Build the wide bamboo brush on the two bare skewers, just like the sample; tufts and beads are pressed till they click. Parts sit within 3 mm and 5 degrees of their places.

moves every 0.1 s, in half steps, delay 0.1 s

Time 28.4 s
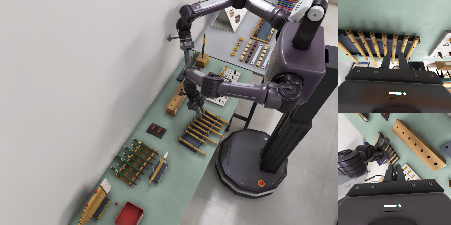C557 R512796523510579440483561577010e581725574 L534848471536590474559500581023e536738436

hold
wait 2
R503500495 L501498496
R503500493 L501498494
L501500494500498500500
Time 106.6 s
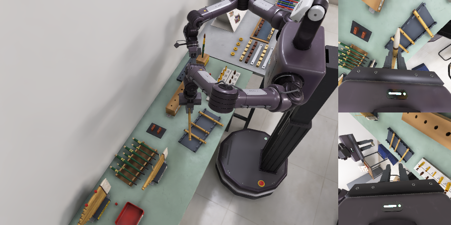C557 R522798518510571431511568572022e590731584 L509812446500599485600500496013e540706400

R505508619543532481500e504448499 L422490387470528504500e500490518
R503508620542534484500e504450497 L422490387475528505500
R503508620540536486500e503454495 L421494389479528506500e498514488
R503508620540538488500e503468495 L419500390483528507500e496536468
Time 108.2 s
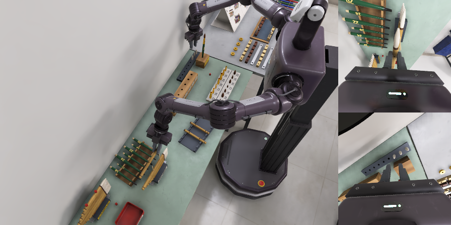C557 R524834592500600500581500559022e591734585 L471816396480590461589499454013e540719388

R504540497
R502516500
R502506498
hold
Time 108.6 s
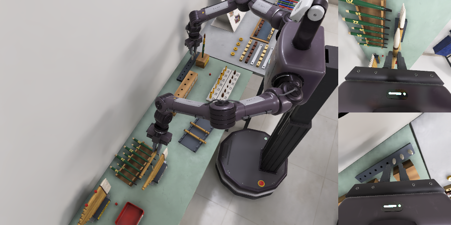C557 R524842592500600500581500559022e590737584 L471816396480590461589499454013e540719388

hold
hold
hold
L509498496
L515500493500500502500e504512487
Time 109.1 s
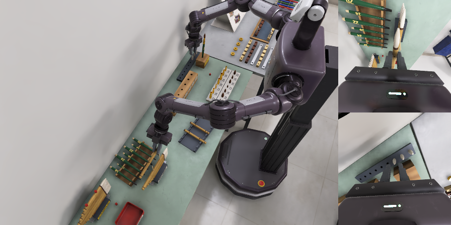C557 R524842591500600500581500559022e590737584 L471816396480590461589499454013e541719388

L518502490e506516480
L518506490
L513508493
L505510497
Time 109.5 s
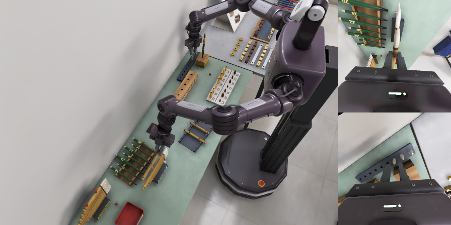C557 R524842591500600500581500559022e590737584 L474817394480590461589500454013e542721383

L502510500
L502510500
L504508499
L504506499
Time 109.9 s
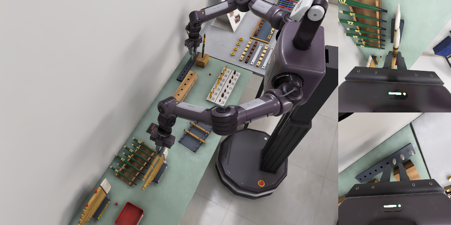C557 R524842591500600500581500559022e590737584 L474820394480590461589500454013e542722384

hold
hold
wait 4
L502496502
hold
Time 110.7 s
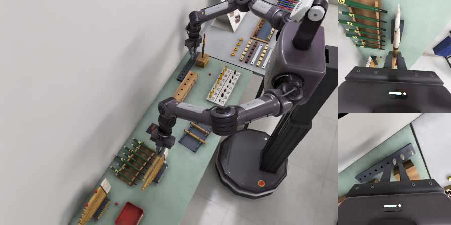C557 R524842591500600500581500559022e590737584 L474820394480590461589500454013e542722384

hold
hold
R502510502 L504514499
R502522502 L504532499e493530507
R504540499 L502550500e492544510
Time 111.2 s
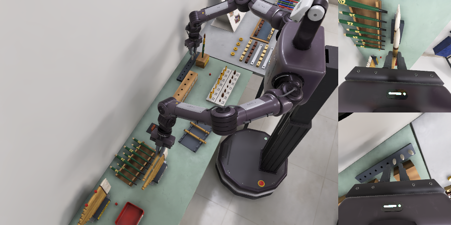C557 R524844592500600500581500559022e589739583 L475823394480590461589500454013e541725384

R502552500 L502556500
R502546500 L502542500
R502528500 L502522500
R504514499 L504508499
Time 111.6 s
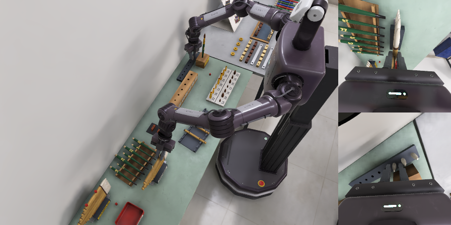C557 R523854592500600500581500559022e587745580 L474833395480590461589500454013e540731386

R504502499
hold
R504498499500500500478 L502498500500500500510
hold
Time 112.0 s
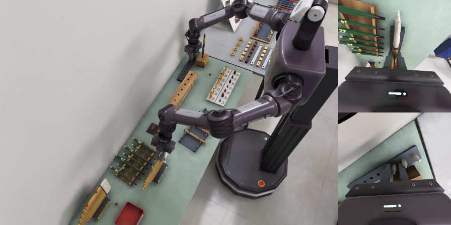C557 R524855591500600500581500559022e587745580 L474834394480590461589500454013e540731386

hold
hold
hold
hold
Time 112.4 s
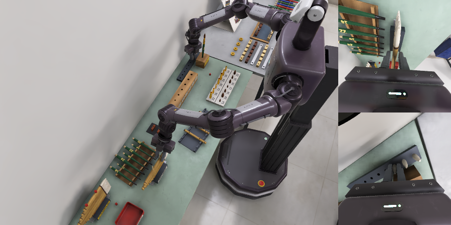C557 R524855591500600500580500559010e587745580 L474834394480590461589500454023e540731386

hold
hold
R504480499 L504480501
R502456500 L504458501
R502422500 L504428499
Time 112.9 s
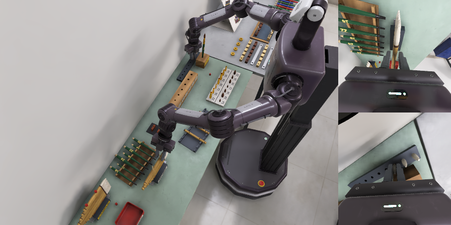C557 R524852592500600500581500559010e588745580 L474831395480590461589500454023e540730385

R506396499 L504406501
R504378499 L513400512500494500500
R504372499 L524412526500486500500e497462515
R501374494 L541442553500472500500e486460542
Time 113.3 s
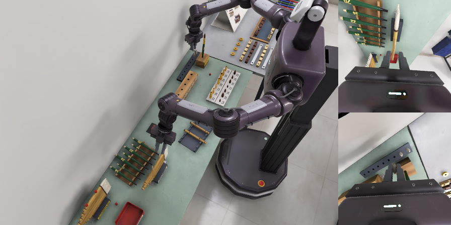C557 R524829592499600500581500559010e593734586 L476811396480590461590501457023e543722381

R498384482498496498500e499444496 L558472576500462498500e477456570
R495410454493488497500e489446484 L571490590500454498500e475456589
R491438422489480498500e479452476 L576496595500450500500e478460596
R485462395485474499500e469468469 L578500597500450500500e484470593
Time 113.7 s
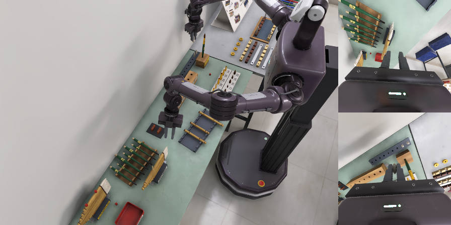C557 R522805582500600496575502566010e594718586 L491806416495590457599501490023e539710398

R484476377482470500500e463486467 L578502597500450500500e488480592
R484486379478464500500e463498469 L578512597500450498500e494486591
R487488393476460503500e468502472 L576524595502452500500e498490592
R490490410473458505500 L572538594502454500500e496510580
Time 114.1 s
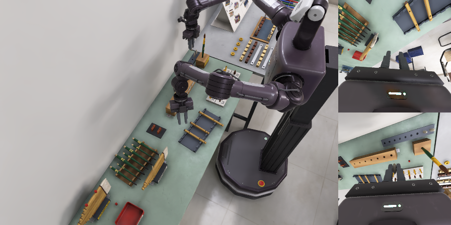C557 R518801557503598481555514582010e588716580 L508808437511590458596501527023e538705417

R493490424471456506500 L571548592502454500500e491536565
R492490430469456508500 L571556590502456500500e491544559
R492490430470458512500 L569558588502456500500e492552553
R492488428470458514500 L569556588500456500500e493560546
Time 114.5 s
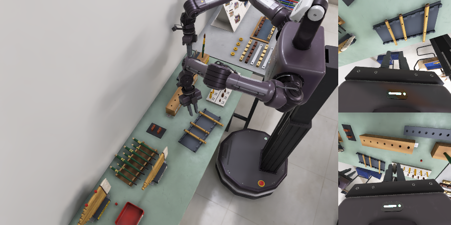C557 R515799543506593463528534590010e586717578 L522819455523590463584501554023e537710427

R494488430471458516500 L566556587500456500500
R495488434471462518500 L558562576502462500500
R494490440473466518500 L547568560502470500500
R497492454480474514500 L530572537502480502500
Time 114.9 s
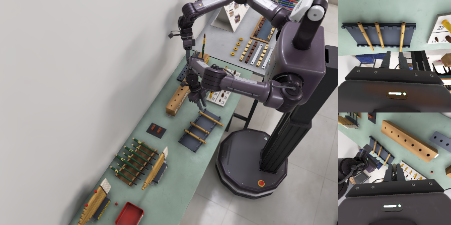C557 R513797528509584446495555584010e583719576 L535832473534590471564500577023e536724435

R498494470487486509500 L513572516502490502500
R501496485493494504500 L507556503
L502536498
L502516498
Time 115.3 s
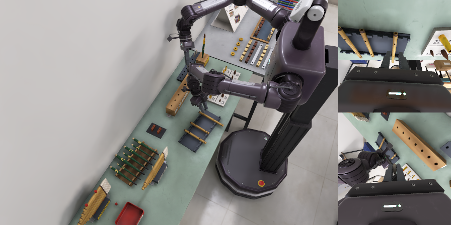C557 R512796523510579439483561577010e581721574 L538847477535590474558500581023e538738440

hold
hold
L501498496500500500500
hold
L502498498
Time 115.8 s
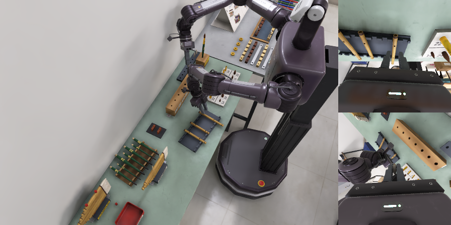C557 R513796523510579439483561577010e582721575 L538848477535590474559500581023e538738440

R501498496
hold
R503498495
hold
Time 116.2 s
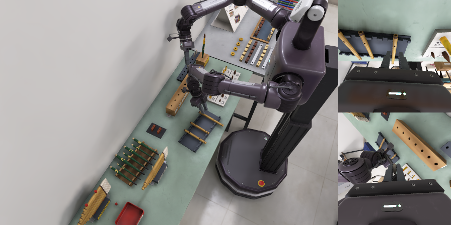C557 R512796523510579440483561577010e581721574 L538847477535590474559500581023e538738440

hold
hold
L501508496
L503520495
L503532495
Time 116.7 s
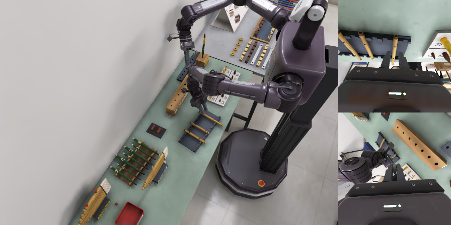C557 R512796523510579440483561577010e581721574 L538849477535590474559500581023e538738441

L501540496
L502534498
L504524499
L502512498
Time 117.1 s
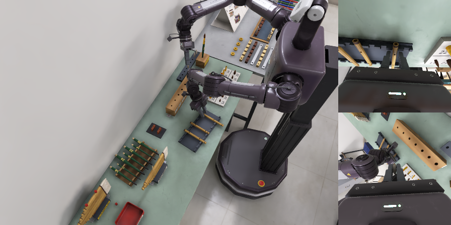C557 R512796523510579440483561577010e581721574 L538857477536590474559500581023e539744443

hold
hold
L504498497500500500478
hold
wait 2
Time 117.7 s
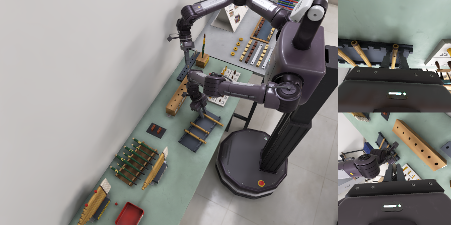C557 R512796523510579440483561577010e581721574 L538858477535590474559500581023e540745444

hold
hold
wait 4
L501498496
L501500494
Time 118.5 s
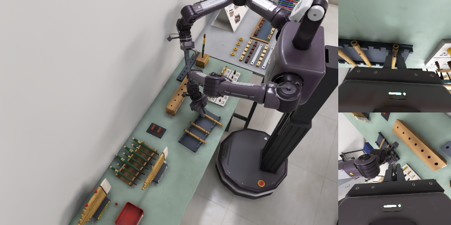C557 R512796523510579440483561577010e581721574 L538858477535590474559500581013e540745443

hold
hold
L503482495
R503500495 L501462496
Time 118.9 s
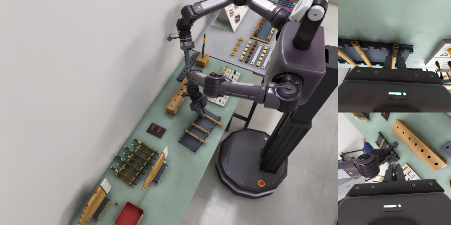C557 R512796523510579439483561577010e581721574 L538856476535590474559500581013e539745443

R503500495 L497436496503506504500
R503500495 L497418495505512507500e484434473
R509498482496500499500 L490416492511522512500e487424464
R517496462487500498500 L482422489516534517500e492424459
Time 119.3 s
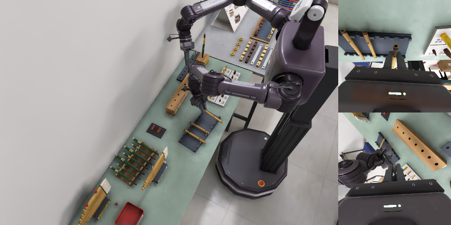C557 R513797521511578438483562576010e581721574 L536841476528593476566500575013e536731435

R527496433477500496500 L476428491520542520500
R537496409468500494500 L476432491524546520500
R539500400464500495500 L476434491528546519500
R536504403468502494500 L476434493530546516500
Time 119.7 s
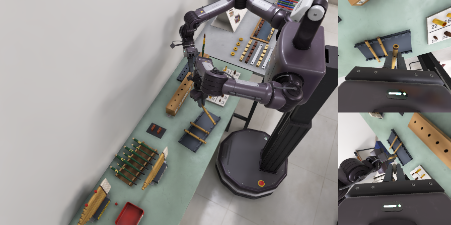C557 R519796504513563423485578561010e584732578 L531825474506599488587500548013e535715421

R526512417479502496500 L478436494529544513500
R519518433487500498500 L480442494528540509500e520460425
R512518457 L487458495522530506500e518472445
R506512476 L493476497513518504500e510490467
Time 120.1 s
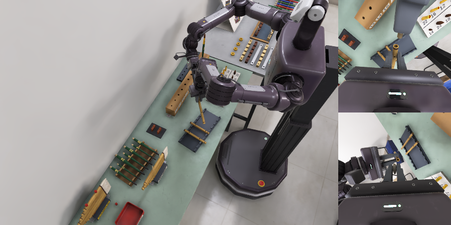C557 R523799490514554417487584552010e584740578 L526814473498600506597500523013e538707407

R504506491 L498488500504508501500e502500487
R504502497 L500494502502502500500
hold
L502498500500500500500
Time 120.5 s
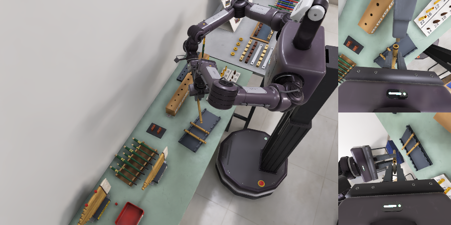C557 R523801488514554417487584552010e584742577 L525812473498599511599500517013e540706402

hold
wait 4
R502500502 L502500502
hold
hold
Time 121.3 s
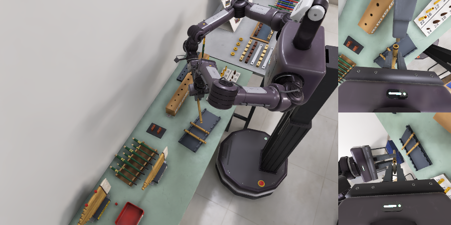C557 R523801488514554417487584552010e584742577 L525812474498599510599500517013e540706402

R504498499
hold
R504500497
R503502493
R504506487
R506510480
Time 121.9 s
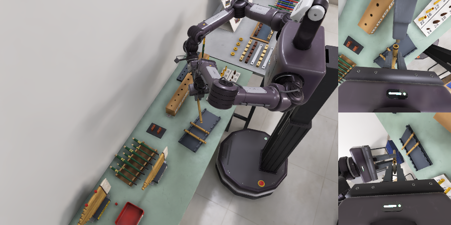C557 R523801487514554417487584552010e584742577 L525812474498599510599500517013e540706402

R506510480
R505508485
R504504489
hold
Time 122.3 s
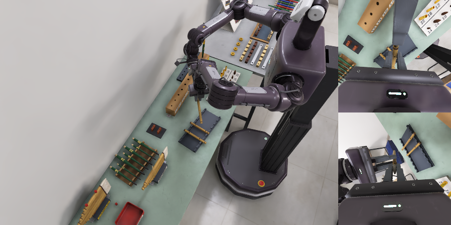C557 R524804484514554417488584552010e583744575 L525812473498600509599500517013e539706402

L503494505
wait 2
R503496504
R500490512
R500488518
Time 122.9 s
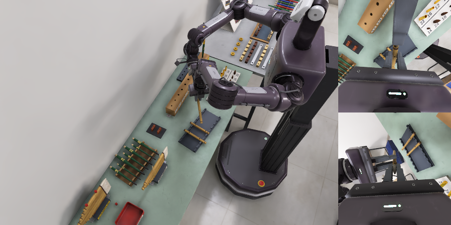C557 R524803485514554417487584552010e583744576 L526812473498599510599500517013e540706402

R498486521
hold
R501496504
hold
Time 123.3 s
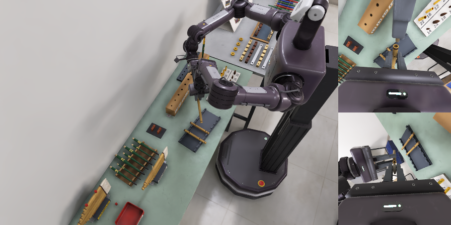C557 R523801488514554417487584552010e584742577 L526812473498599510599500517013e540706402

hold
R505500493
R505504487
R505508483500500502500
R506510480
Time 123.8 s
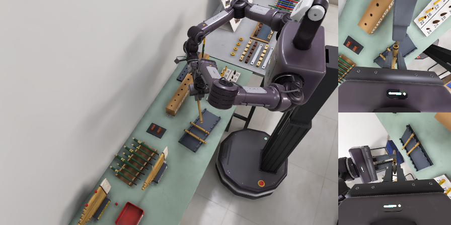C557 R523802486513554417487584552010e583743576 L526812473498599510599500517013e540706402

R507508482
R504506489
R504504491
hold
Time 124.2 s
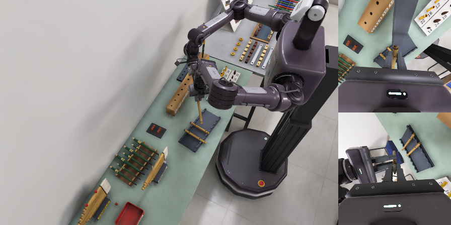C557 R524803484513554417487584552010e583744575 L526812473498600509599500517013e540706402

hold
R503496504
R502490512
R502492510
R503496504
